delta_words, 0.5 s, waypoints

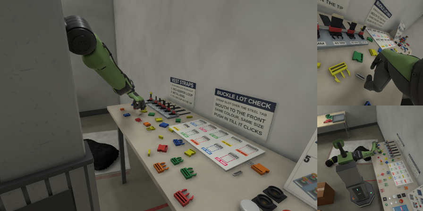R -135 395 1060, 2 100 -4, 86 -4 -51, 11, tips 18 28 106, 18 65 108, 6 44 74, -10 40 66. Base. Camera 439, 0 32 95, 100 -1 0

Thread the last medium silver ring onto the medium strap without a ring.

R left 4 down 48 away 1 tipaway 3 tipleft 1 close 1t500500500i500500500m500500500r500500500 B500500500
